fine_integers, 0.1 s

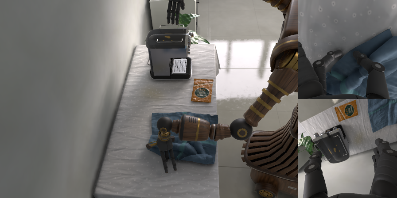R 665 25 521, 0 0 -100, 0 100 0, 126, tips 0 -75 145, 23 74 147, 0 74 147, -23 74 147. L 565 572 20, 6 13 -99, 69 -73 -5, 26, tips 0 23 145, 23 -102 129, 0 -21 146, -23 -102 130. Camera 153 1282 1290, 37 -60 -71, -90 -41 -12
66476,2533,52068,29,31406,-8,12610,0,-7530,14509,2303,7362,14674,0,7362,14674,-2303,7362,14674,56460,57245,2001,-28301,-11212,-1612,2644,0,2302,14468,2303,-10241,12934,0,-2112,14642,-2303,-10227,12954

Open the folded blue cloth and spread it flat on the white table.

66584,2455,51998,32,31422,-1,12610,0,-7528,14510,2303,7360,14675,0,7360,14675,-2303,7360,14675,55964,60064,1856,-27766,-11989,-1958,2611,0,2290,14477,2303,-10247,12891,0,-2198,14618,-2303,-10182,13002
